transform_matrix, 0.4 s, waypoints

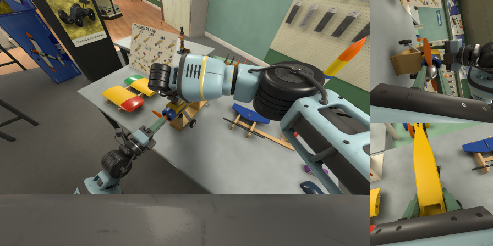R 614 -3 143, 50 -36 -79, -59 -81 0, 51. L 480 94 133, 81 -59 0, -22 -30 93, 25. Base. Head 0 53. Camera 179 0 525, 60 0 -80, 0 -100 0
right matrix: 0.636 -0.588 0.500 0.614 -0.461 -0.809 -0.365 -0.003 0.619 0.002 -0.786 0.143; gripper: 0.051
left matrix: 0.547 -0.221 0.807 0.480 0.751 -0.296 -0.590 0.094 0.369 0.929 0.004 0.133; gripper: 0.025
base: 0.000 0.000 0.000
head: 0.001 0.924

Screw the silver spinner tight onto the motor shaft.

right matrix: 0.632 -0.587 0.506 0.614 -0.463 -0.810 -0.361 -0.003 0.621 -0.006 -0.784 0.143; gripper: 0.042
left matrix: 0.196 -0.559 0.806 0.480 0.280 -0.755 -0.592 0.094 0.940 0.342 0.009 0.134; gripper: 0.000
head: 0.010 0.919
